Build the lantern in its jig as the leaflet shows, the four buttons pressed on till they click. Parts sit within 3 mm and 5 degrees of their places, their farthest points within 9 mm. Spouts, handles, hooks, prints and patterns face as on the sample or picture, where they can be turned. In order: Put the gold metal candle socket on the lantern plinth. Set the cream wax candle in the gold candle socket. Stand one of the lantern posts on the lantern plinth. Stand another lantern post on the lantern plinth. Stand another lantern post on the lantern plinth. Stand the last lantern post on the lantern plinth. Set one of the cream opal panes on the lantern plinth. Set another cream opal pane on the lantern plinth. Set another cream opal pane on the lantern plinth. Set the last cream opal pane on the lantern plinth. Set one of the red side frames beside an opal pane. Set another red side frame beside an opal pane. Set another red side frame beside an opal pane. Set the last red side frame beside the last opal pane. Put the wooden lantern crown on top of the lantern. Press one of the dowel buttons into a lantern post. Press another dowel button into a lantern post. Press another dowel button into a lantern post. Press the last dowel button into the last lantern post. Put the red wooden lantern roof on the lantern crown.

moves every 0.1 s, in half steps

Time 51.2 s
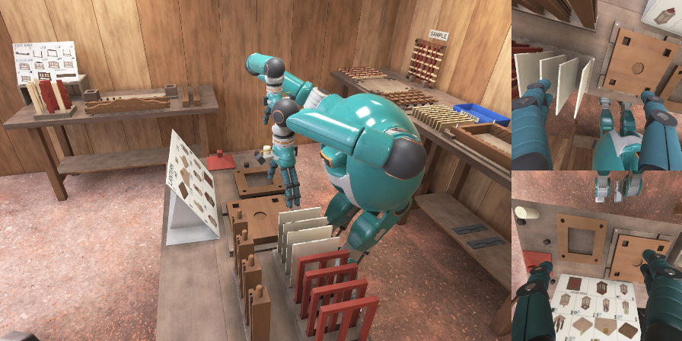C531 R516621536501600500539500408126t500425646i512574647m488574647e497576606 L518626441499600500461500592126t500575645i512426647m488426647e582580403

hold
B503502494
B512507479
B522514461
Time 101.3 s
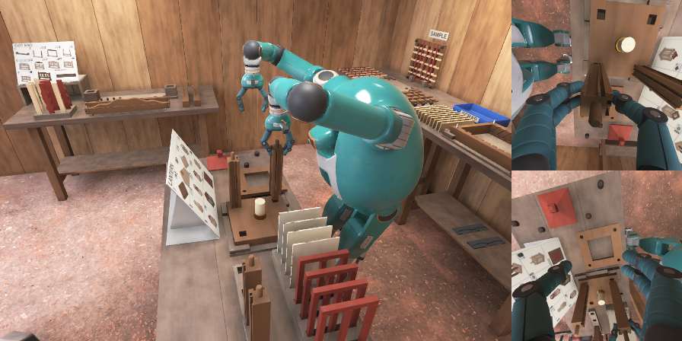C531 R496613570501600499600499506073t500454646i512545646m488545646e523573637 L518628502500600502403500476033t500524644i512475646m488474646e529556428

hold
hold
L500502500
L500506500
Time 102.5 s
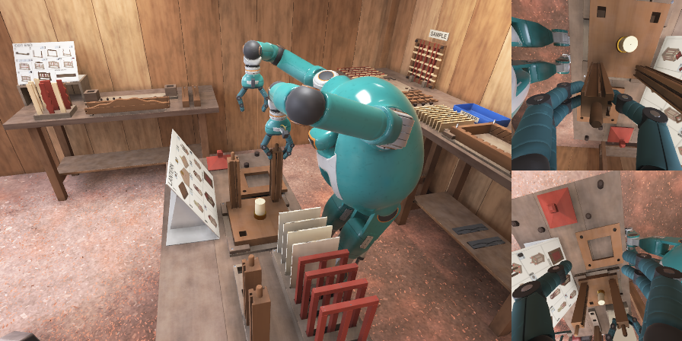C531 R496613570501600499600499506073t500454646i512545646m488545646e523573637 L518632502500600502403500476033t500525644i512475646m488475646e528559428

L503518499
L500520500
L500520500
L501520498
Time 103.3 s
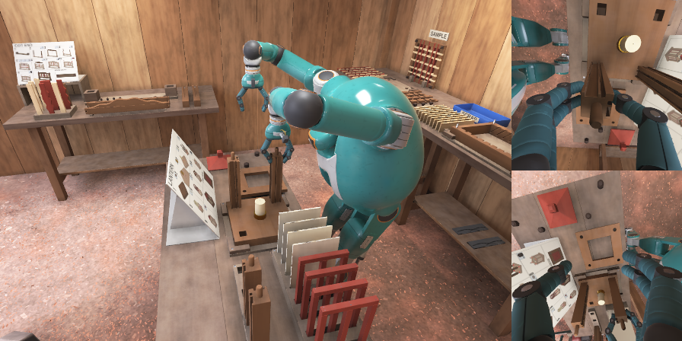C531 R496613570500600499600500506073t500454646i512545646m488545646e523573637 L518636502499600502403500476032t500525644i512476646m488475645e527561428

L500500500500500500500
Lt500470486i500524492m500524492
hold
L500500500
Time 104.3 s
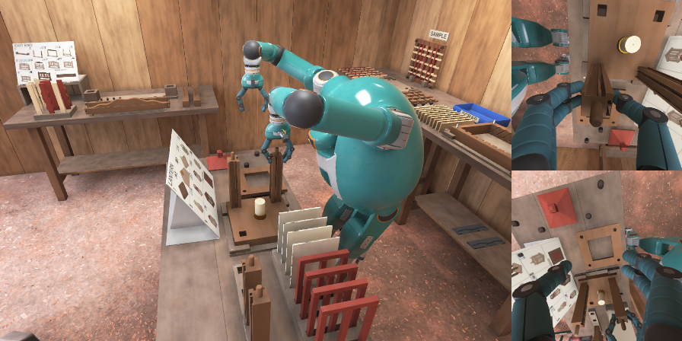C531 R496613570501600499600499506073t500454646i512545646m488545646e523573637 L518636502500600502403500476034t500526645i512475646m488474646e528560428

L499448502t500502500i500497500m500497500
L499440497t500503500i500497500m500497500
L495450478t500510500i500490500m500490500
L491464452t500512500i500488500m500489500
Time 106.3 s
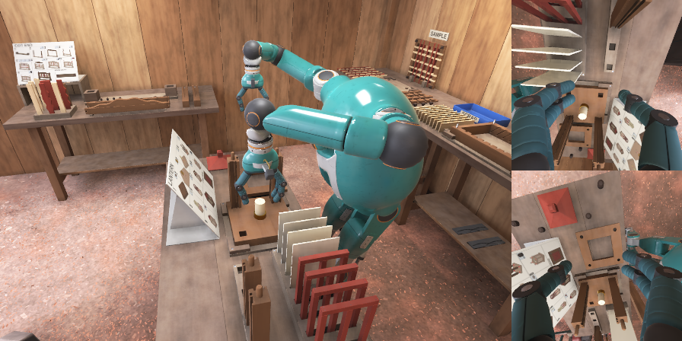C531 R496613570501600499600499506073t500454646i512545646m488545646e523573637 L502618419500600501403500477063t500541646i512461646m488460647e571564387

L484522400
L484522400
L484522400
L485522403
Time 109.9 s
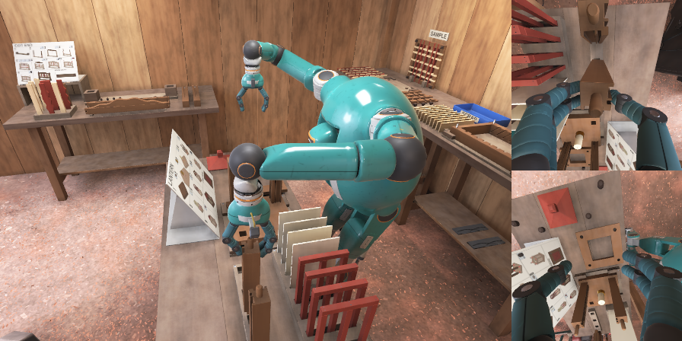C531 R496613570500600499600500506073t500454646i512545646m488545646e523573637 L495626382500600499400500491033t500524644i512474646m488475646e570570385

L495440550500538500500
L494446563500538500500
L493452574500538500500
L491456579501538498500
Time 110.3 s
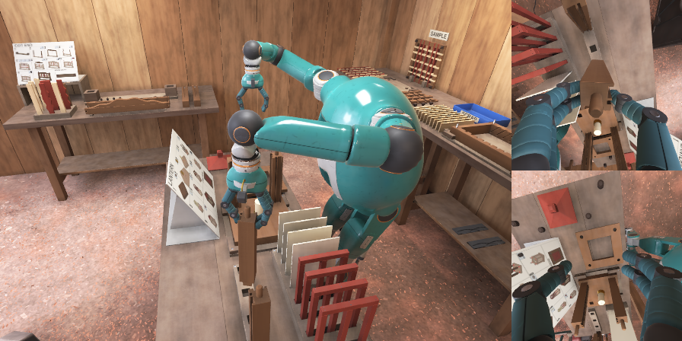C531 R496613570501600499600499506073t500454646i512545646m488545646e523573637 L494614396499600499402499520033t500524644i512474646m488475646e569566387

L490466575501538498500
L490476570500538500500e478486514
L492482571500536500500e477484516
L491482573500536500500
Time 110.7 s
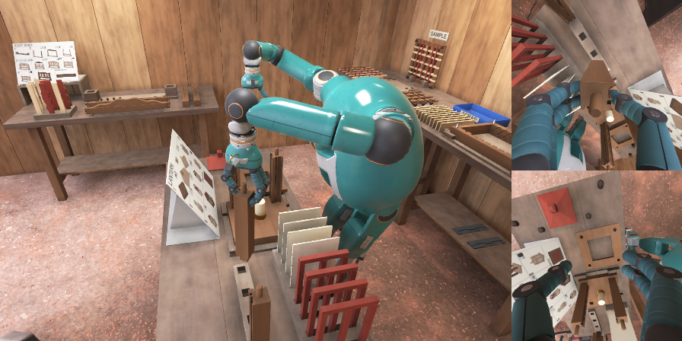C531 R496613570501600499600499506073t500454646i512545646m488545646e523573637 L492609412500600499411500546033t500524644i512474646m488475646e564563390

L490484575500538500500
L490488576500538500500
L491494573501536498500
L492496571500536500500
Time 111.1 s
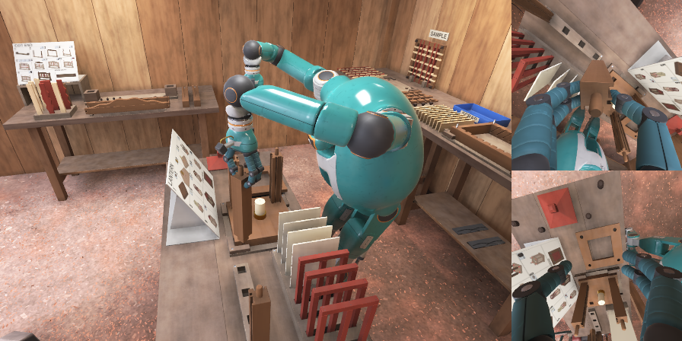C531 R496613570501600499600499506073t500454646i512545646m488545646e523573637 L490607428500600499427501569033t500524644i512474646m488475646e557562395

L491502577500538500500
L493508584500538500500
L494516585500538500500e463500529
L498526578500538500500e468498527
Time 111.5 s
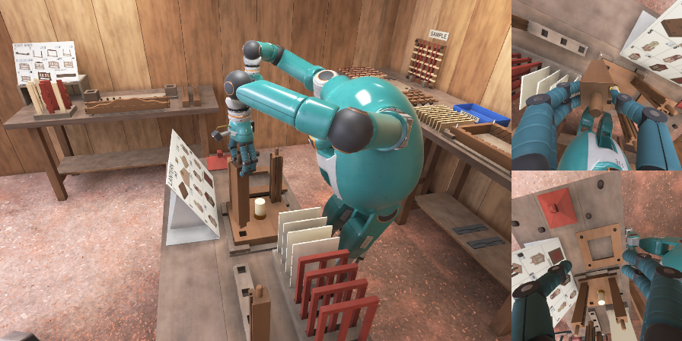C531 R496613570501600499600499506073t500454646i512545646m488545646e523573637 L488610446499600498450501587033t500524644i512474646m488475646e548562400

L499538565500536500500e470508522
L499548550500536500500
L499552530502532501500
L502554516502528501500
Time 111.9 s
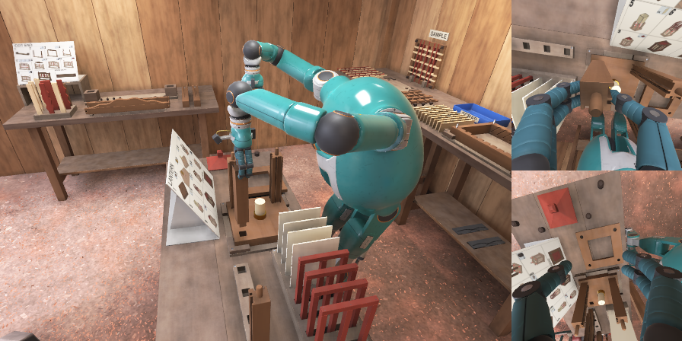C531 R496613570501600499600500506073t500454646i512545646m488545646e523573637 L488621455499600499473501596033t500524644i512474646m488475646e543565404

L501550507500516500500
L499536502
L500518500
hold
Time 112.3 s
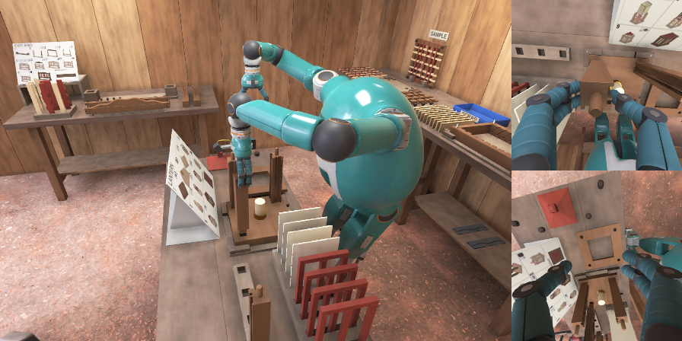C531 R496613570501600499600499506073t500454646i512545646m488545646e523573637 L488627456499600499478501598033t500524644i512474646m488475646e542569403

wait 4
L500500500t500471487i500527490m500526490
hold
hold
hold
L500500500500502500500
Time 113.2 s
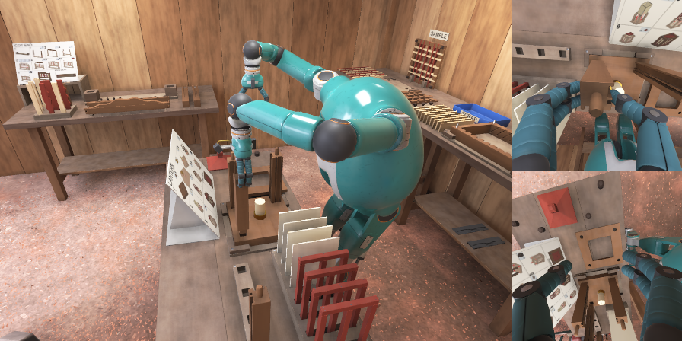C531 R496613570501600499600499506073t500454646i512545646m488545646e523573637 L488627456499600499478501597033t500524644i512474646m488475646e542569403

L498502499500504500500
L498504499500504500500
L498502499500504500500
L500500500
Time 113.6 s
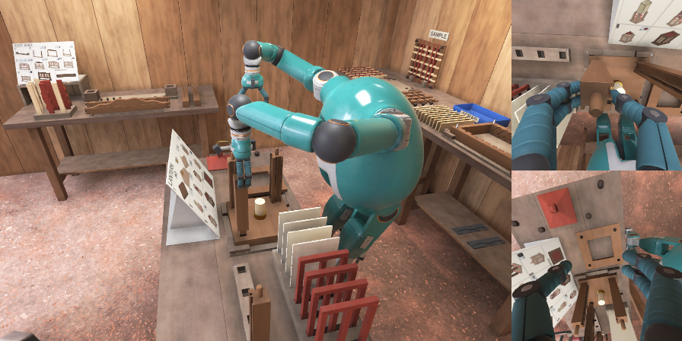C531 R496613570501600499600499506073t500454646i512545646m488545646e523573637 L488628455499600499480501598033t500524644i512475646m488475646e542570403

hold
hold
hold
hold
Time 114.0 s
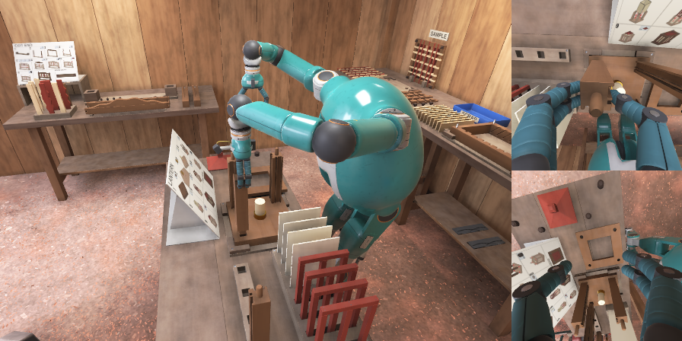C531 R496613570501600499600499506073t500454646i512545646m488545646e523573637 L488628455499600499481501598033t500524644i512475646m488475646e542570403

hold
hold
L500502500
L501506503
L501510503
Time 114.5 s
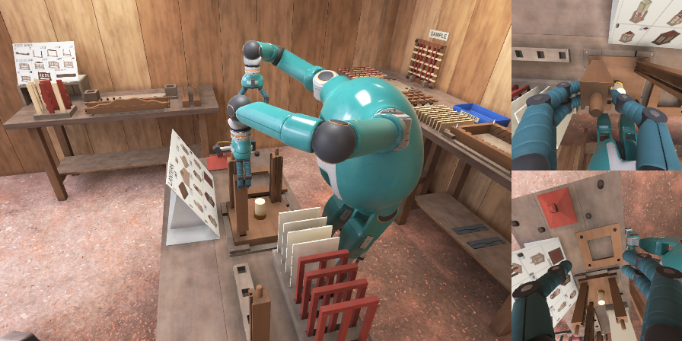C531 R496613570501600499600499506073t500454646i512545646m488545646e523573637 L488629456499600499481501598033t500524644i512475646m488475646e542570403

L502510501
L500510500
L500510500
L500510500
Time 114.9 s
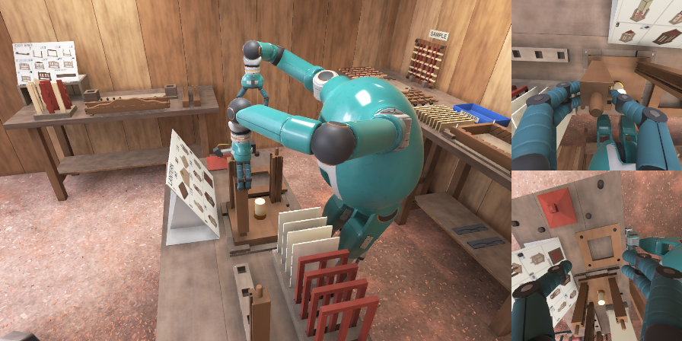C531 R496613570501600499600500506073t500454646i512545646m488545646e523573637 L488631456499600499481501598032t500524644i512475646m488475646e541571403

L501514498
L499518497
L499518497
L499520497
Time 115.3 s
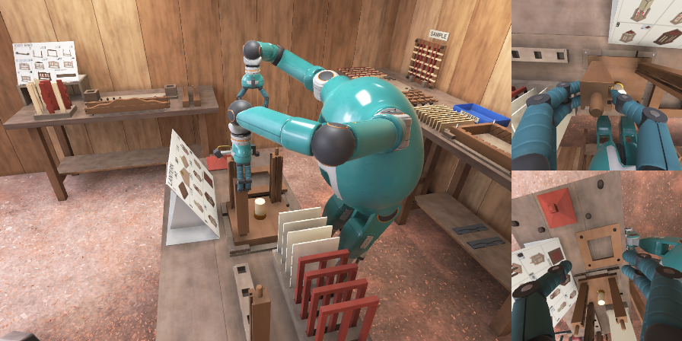C531 R496613570501600499600499506073t500454646i512545646m488545646e523573637 L488632456498600499481501598032t500524644i512475646m488475646e541572403

L499522497
L501522498
L501522498
L501522498
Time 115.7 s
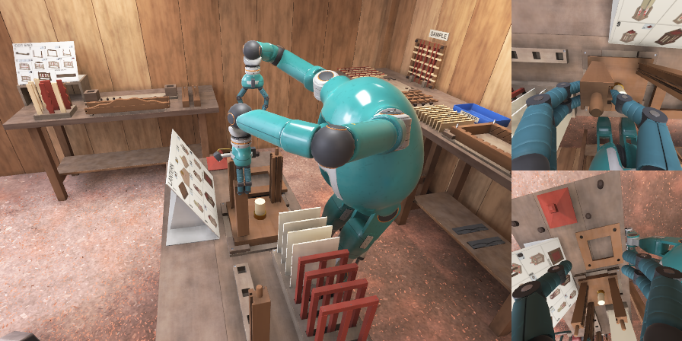C531 R496613570501600499600499506073t500454646i512545646m488545646e523573637 L488634456498600499481501598032t500524644i512475646m488475646e541573403

L501522498
L501522498
L501524498
L501524498
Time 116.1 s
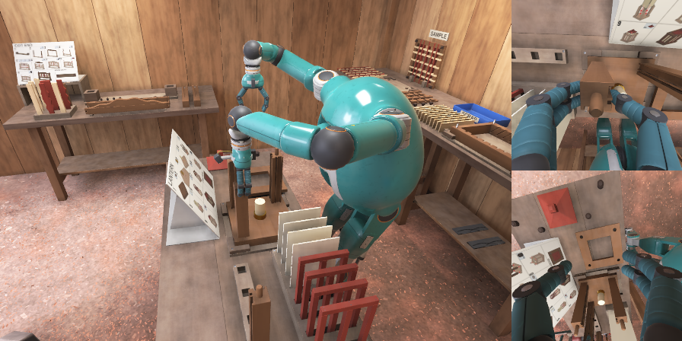C531 R496613570501600499600500506073t500454646i512545646m488545646e523573637 L488636456498600499481501598032t500524644i512475646m488475646e541574403

L498500499t500470486i500525491m500524492
L498498499
hold
hold
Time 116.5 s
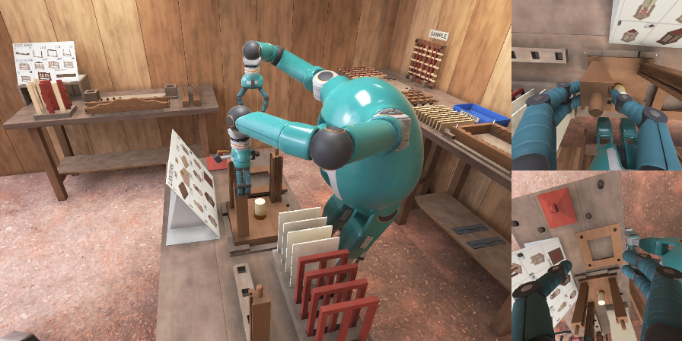C531 R496613570501600499600499506073t500454646i512545646m488545646e523573637 L488636456499600499481501598032t500524644i512475646m488475646e541574403

hold
hold
L501502498t500483494i500515496m500514496
L501498498t500498500i500502500m500502500
L501484498t500501500i500499500m500499500
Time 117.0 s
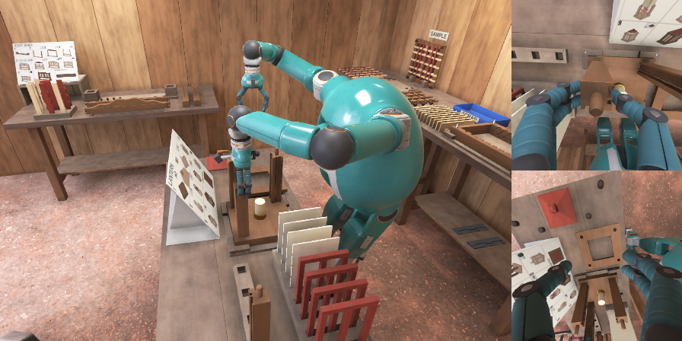C531 R496613570500600499600500506073t500454646i512545646m488545646e523573637 L488636455499600499481501598034t500525644i512474647m488474646e541573403

L500468500t500502500i500497500m500497500
L499448502t500502500i500496500m500496500
L501440498t500507500i500493500m500493500
L502438481t500513500i500488500m500488500
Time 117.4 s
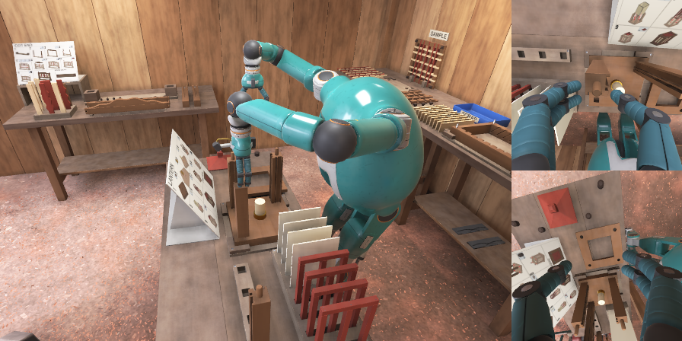C531 R496613570500600499600500506073t500454646i512545646m488545646e523573637 L488624455499600499481501598045t500531645i512469647m488469646e542569403

L502444461i500490500m500490500
L504456432503500499500t500508500
L504466408
L507474398
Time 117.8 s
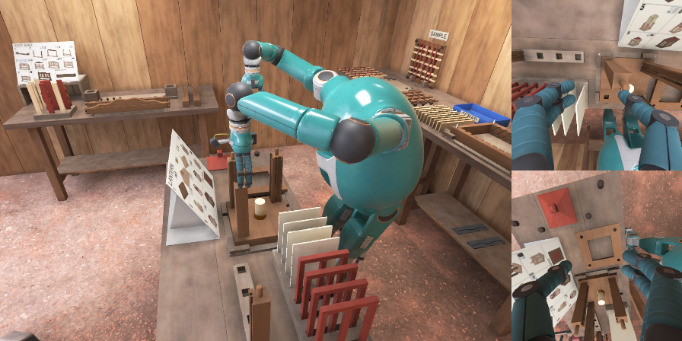C531 R496613570501600499600499506073t500454646i512545646m488545646e523573637 L489615439499600500481500598063t500541645i512460647m488461646e549566398

L507480398e550494468
L508484396e548494471
L508488396e542500475
L510496395e539502478
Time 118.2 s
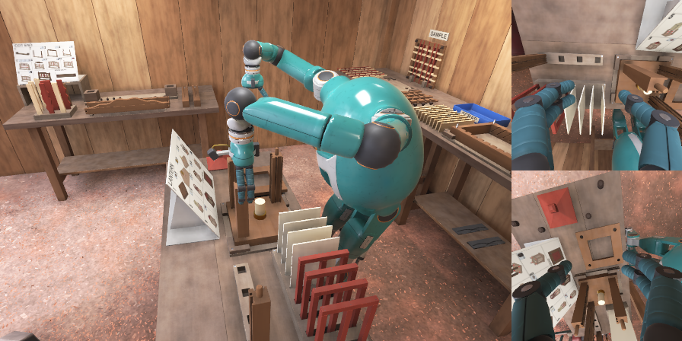C531 R496613570501600499600499506073t500454646i512545646m488545646e523573637 L491612419499600500481500598063t500541645i512460647m488460646e560566391

L510500395
L510506395500498500500
L512510396
L513512394
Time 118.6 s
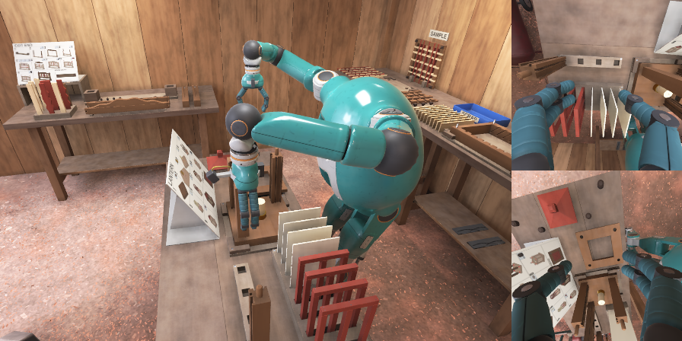C531 R496613570501600499600500506073t500454646i512545646m488545646e523573637 L493613396499600500480500598063t500541645i512460647m488460646e567567387

L514514397500500500500
L514518397
L516520397
L517524398
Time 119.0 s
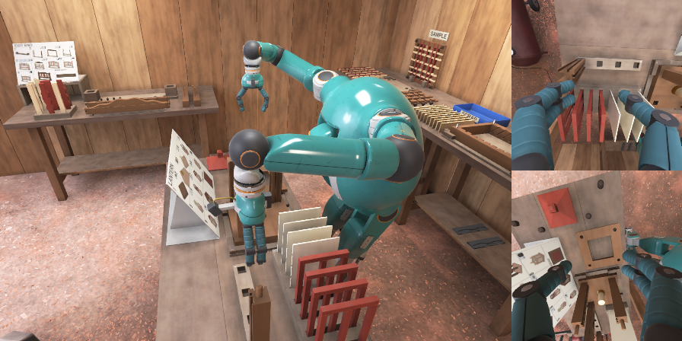C531 R496613570501600499600500506073t500454646i512545646m488545646e523573637 L496617374499600501480499598063t500541645i512460647m488460646e570570386

L515530404
L511546426
L508556453
L504552477
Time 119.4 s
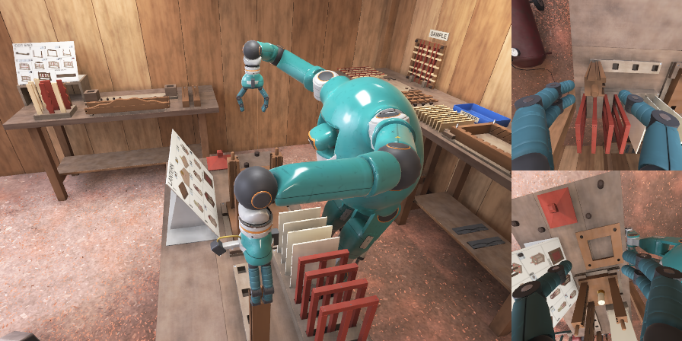C531 R496613570501600499600499506073t500454646i512545646m488545646e523573637 L499627357499600501480499598063t500541645i512460647m488460646e569574385

L501538494e499506497
L499520502
L499504502500500500500
hold
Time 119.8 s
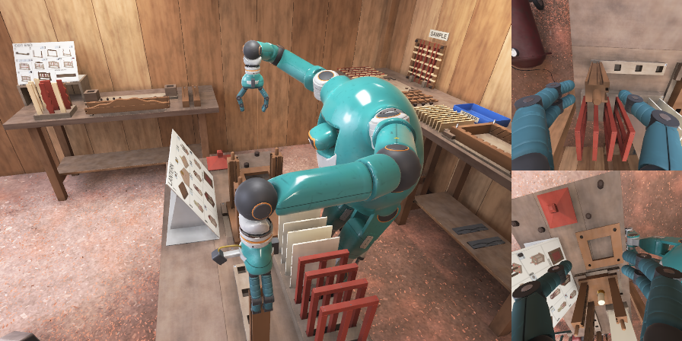C531 R496613570501600499600499506073t500454646i512545646m488545646e523573637 L499631357499600500480499598063t500541645i512460647m488460646e569575385

hold
hold
L501512503500496500500t500492500i500508500m500508500
L501526503500494500500t500488500i500512500m500512500
L502536501t500488500i500512500m500512500
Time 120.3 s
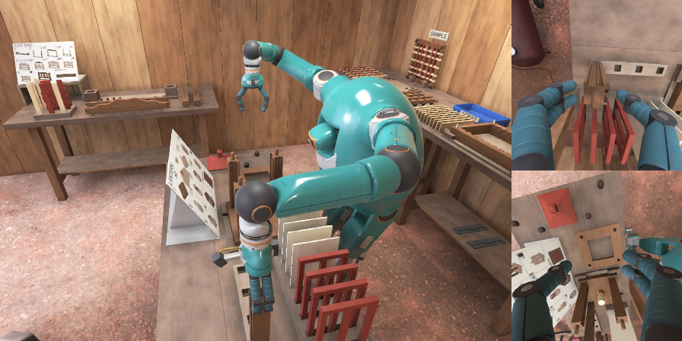C531 R496613570501600499600499506073t500454646i512545646m488545646e523573637 L499633357499600500478499598052t500535645i512466647m488466646e569576384

L502536501t500489500i500512500m500512500
L502530501t500498500i500503500m500502500
L500524500t500488497i500510498m500509498
L500514500t500476491i500518494m500518494
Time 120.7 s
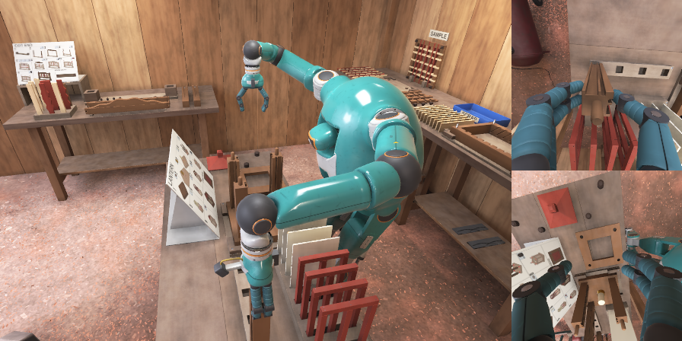C531 R496613570501600499600499506073t500454646i512545646m488545646e523573637 L500639357499600500478499597038t500528645i512474647m488473647e570578384

Lt500468486i500524491m500525491
hold
Lt500470486i500525491m500526491
Lt500470487
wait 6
L500488500
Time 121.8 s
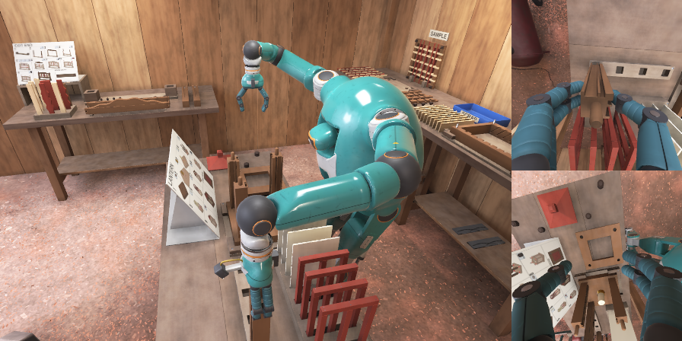C531 R496613570501600499600499506073t500454646i512545646m488545646e523573637 L500640357499600500478500597033t500525644i512475646m488474646e570578384

L500470500
L500446500
L501430503
L503414512
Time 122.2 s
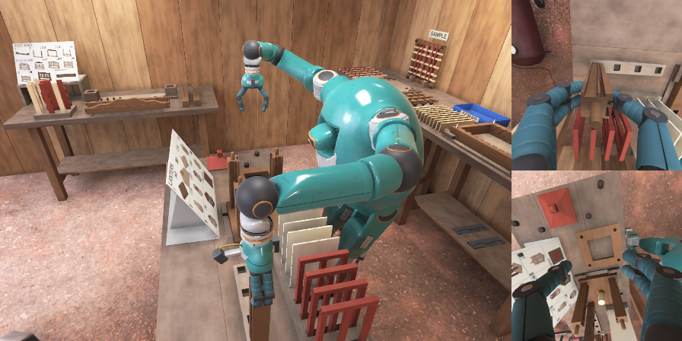C531 R496613570501600499600500506073t500454646i512545646m488545646e523573637 L500628358499600500478499597033t500525644i512475646m488474646e570575384

L504404526
L505406542
L509414557
L511426573
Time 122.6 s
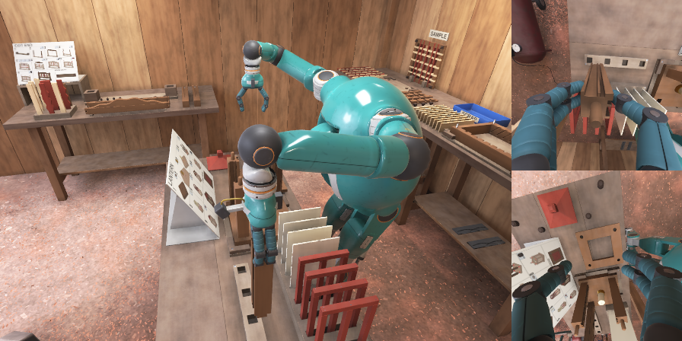C531 R496613570501600499600499506073t500454646i512545646m488545646e523573637 L501609368499600500478500597033t500525644i512475646m488474646e572569385

L513436583501502498500
L513444587e513474501
L514446590e507476508
L516448591e504478506
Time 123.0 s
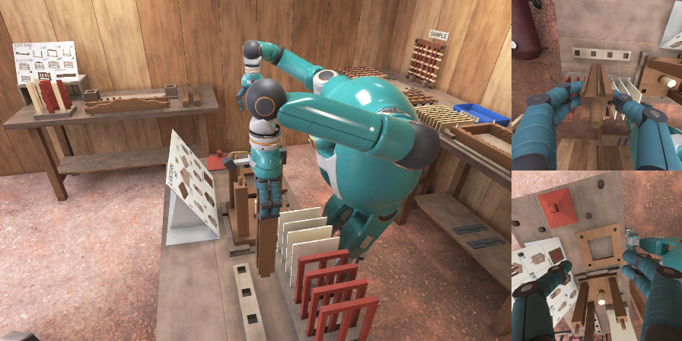C531 R496613570501600499600499506073t500454646i512545646m488545646e523573637 L504597387500600500478500598033t500525644i512475646m488474646e575563386

L515454592501500498500e497484507
L517446593e496478509
L520456592e491484509
L525462595e491484509
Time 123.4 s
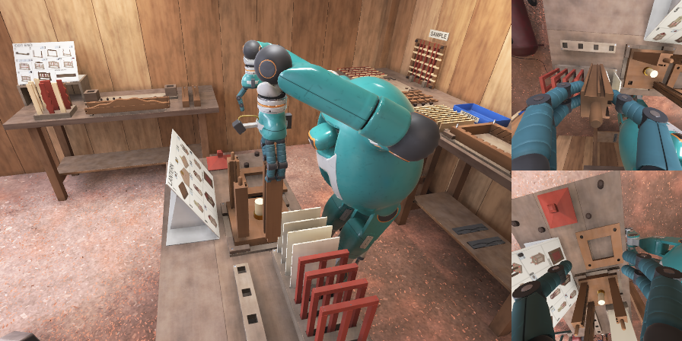C531 R496613570501600499600499506073t500454646i512545646m488545646e523573637 L508587407500600500478500598033t500525644i512475646m488474646e574559388

L529472596e493482510
L530480599
L530490599501502498500
L530498599
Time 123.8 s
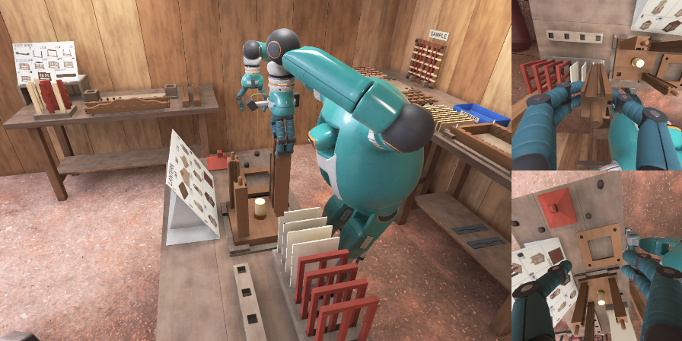C531 R496613570501600499600499506073t500454646i512545646m488545646e523573637 L514584426500600500479500598033t500525644i512475646m488474646e572556390

L529502601
L529506601
L525516599e467482525
L523538589e471488520
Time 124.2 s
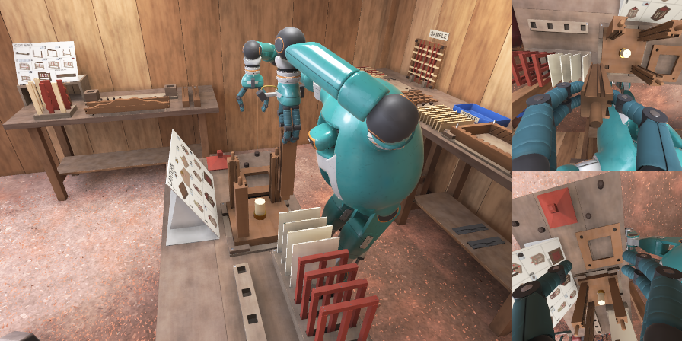C531 R496613570501600499600499506073t500454646i512545646m488545646e523573637 L520586447500600500479500598033t500525644i512475646m488474646e566553394

L520560577e473496516
L518580558e473514507
L512590543500500500500e472522503
L507598527e476526500
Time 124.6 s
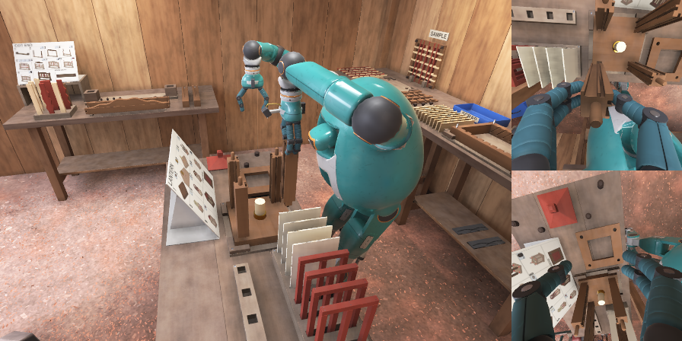C531 R496613570501600499600500506073t500454646i512545646m488545646e523573637 L524604462500600499479501598033t500525644i512475646m488474646e559555396

L505600518
L504596511
L500580504500502500500
L500558500
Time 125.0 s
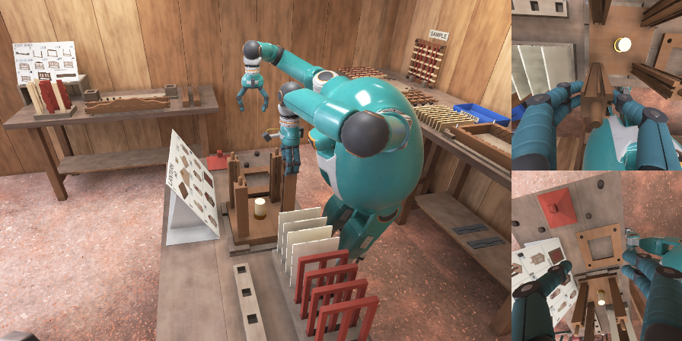C531 R496613570501600499600500506073t500454646i512545646m488545646e523573637 L525624464501600499480501598033t500525644i512475646m488474646e555562396

L500538500
L500518500
hold
hold
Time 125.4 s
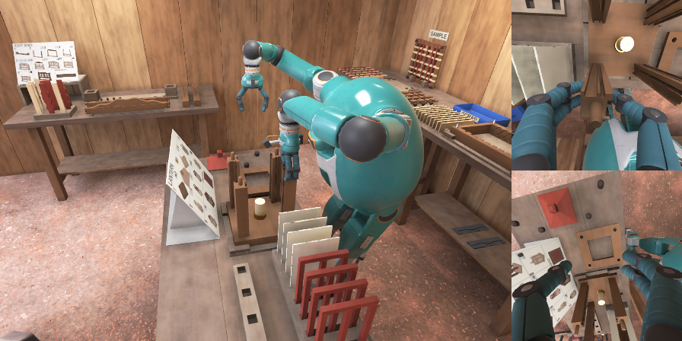C531 R496613570501600499600500506073t500454646i512545646m488545646e523573637 L525628464501600499480501598033t500525644i512475646m488474646e554564395

hold
hold
hold
hold
L500500500501498498500
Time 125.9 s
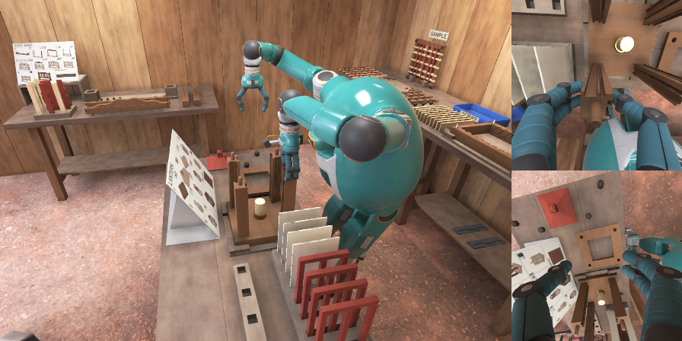C531 R496613570501600499600499506073t500454646i512545646m488545646e523573637 L525627464501600499480501598033t500525644i512475646m488474646e554564395

L501502498503496499500
L501504498502496501500
L501502498502496501500
hold
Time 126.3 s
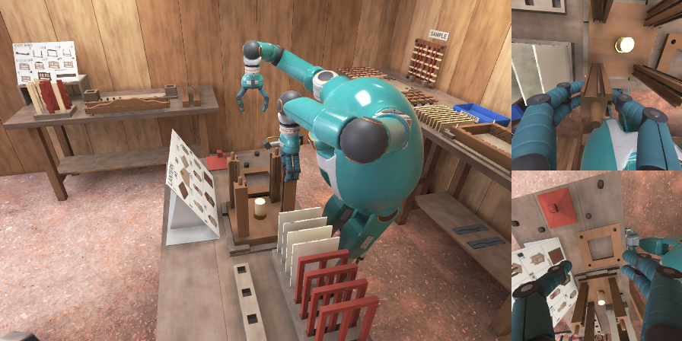C531 R496613570501600499600499506073t500454646i512545646m488545646e523573637 L525628463501600501478499598033t500525644i512475646m488474646e555565395

hold
hold
hold
hold
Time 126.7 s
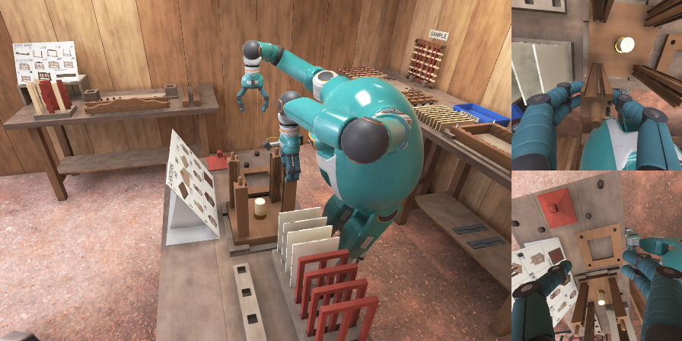C531 R496613570501600499600499506073t500454646i512545646m488545646e523573637 L525628463501600501477499597033t500525644i512475646m488474646e555565394

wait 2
L500502500
L502506501
L503510499
L500512500
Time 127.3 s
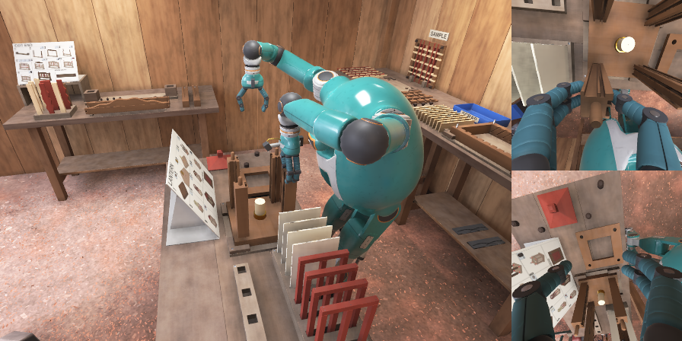C531 R496613570501600499600499506073t500454646i512545646m488545646e523573637 L525629463501600501477499597033t500525644i512475646m488474646e555565394

L500510500
L500510500
L500510500
L500512500
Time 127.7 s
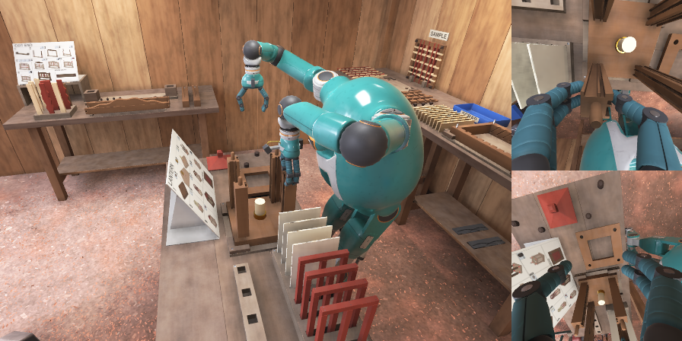C531 R496613570501600499600500506073t500454646i512545646m488545646e523573637 L525631463501600501477499597033t500524644i512475646m488474646e554566394

L500514500
L500516500
L500518500e497502503
L502518501
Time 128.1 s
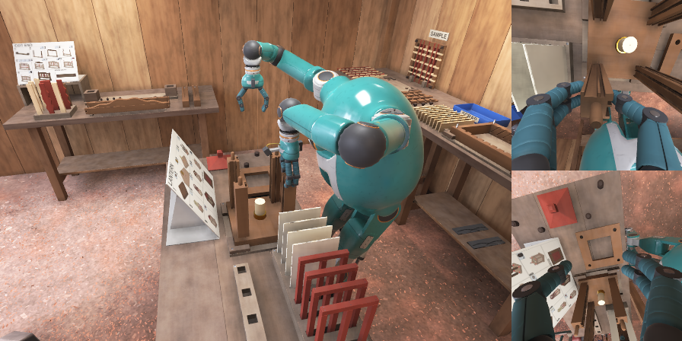C531 R496613570501600499600499506073t500454646i512545646m488545646e523573637 L525633463501600501477499597033t500524644i512475646m488474646e554567394

L500518500
L501520498
L501518498
L503518499
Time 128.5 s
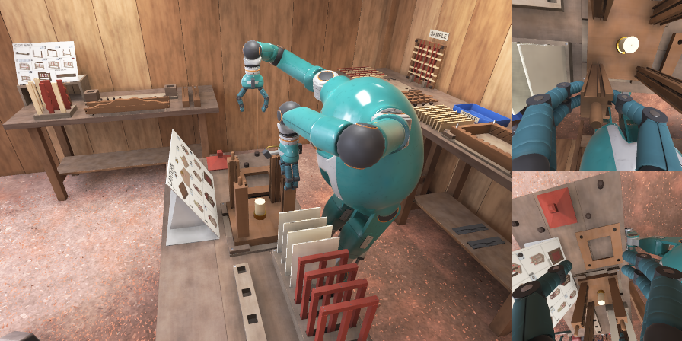C531 R496613570501600499600499506073t500454646i512545646m488545646e523573637 L525636463501600501477499597033t500524644i512475646m488474646e553568395

L503520499
L501520498
L500498500
hold
